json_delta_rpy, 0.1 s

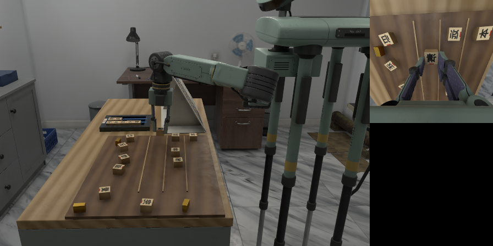R 608 122 86, 5 -1 -100, -100 2 -5, 29. Base. Camera 519 1206 508, 0 -94 -35, -100 0 0

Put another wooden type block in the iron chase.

{"arm": {"position": {"x": 5.0, "y": -5.1, "z": -0.3}, "rotation": {"roll": 0.0, "pitch": -0.1, "yaw": 4.1}, "grip": 0.18}}
